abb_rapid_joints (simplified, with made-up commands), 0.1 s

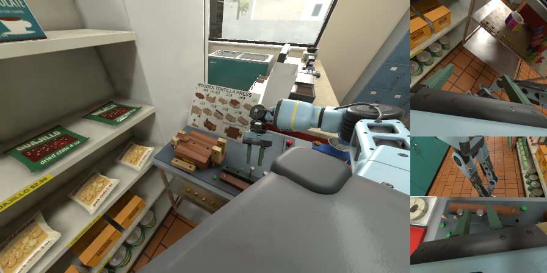R joints 88 78 -93 91 -51 98 -124, 301 -414 966, -52 56 -64, 73 68 1, 34. L joints 13 74 -76 129 -45 -23 -88, 188 209 778, 47 -57 -67, -63 -75 20, 110. Torso joints 489. Base. Head -34 41. Camera 120 -47 1421, 62 -42 -66, -56 -83 0
T_ROB_R: MoveAbsJ [88.1,78.2,-93.4,91.3,-51.3,97.9,-123.7], v10, fine, tool0;
T_ROB_R: g_MoveTo 34.4;
T_ROB_L: MoveAbsJ [13.0,73.6,-76.0,129.3,-44.6,-23.3,-88.4], v10, fine, tool0;
T_ROB_L: g_MoveTo 110.0;
Set_torso [489.5];
Set_base [0.0,0.0,0.0];
Set_head [-34.1,41.3];

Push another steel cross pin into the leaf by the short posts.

T_ROB_R: MoveAbsJ [86.2,78.0,-93.9,91.9,-51.8,95.6,-124.5], v150, fine, tool0;
Set_base [0.0,-0.1,0.0];
Set_head [-34.2,41.3];
